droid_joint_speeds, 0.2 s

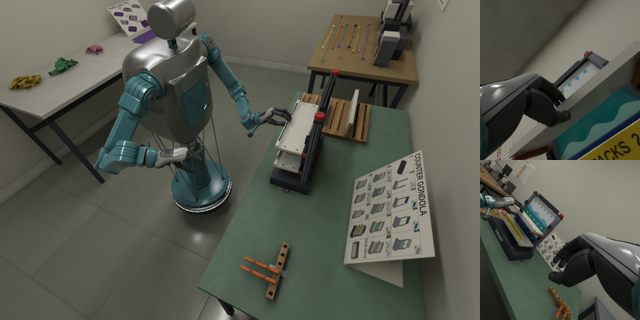R joints -14 44 53 127 95 -69 -27, 393 -397 1022, 43 25 -87, 75 43 50, 19, tips 15 30 125, 24 64 126, 6 64 125. L joints 36 15 -61 89 -90 -60 106, 600 50 957, 98 0 -17, -17 0 -98, 15, tips 14 -31 125, 23 -61 124, 6 -61 124. Torso joints 269. Base. Camera 767 -771 1600, -31 60 -74, 91 41 -5

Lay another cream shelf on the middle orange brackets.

[0.00, 0.00, 0.00, 0.00, 0.00, 0.00, 0.00, 0.80, 0.000, 0.000, 0.000, 0.000, 0.000, 0.000, 0.000, 0.000, 0.000, -0.01, 0.00, -0.02, -0.05, -0.04, -0.02, 0.06, 1.00, 0.000, 0.000, 0.000, 0.000, 0.000, 0.000, 0.000, 0.000, 0.000, 0.000, 0.000, 0.000, 0.00]
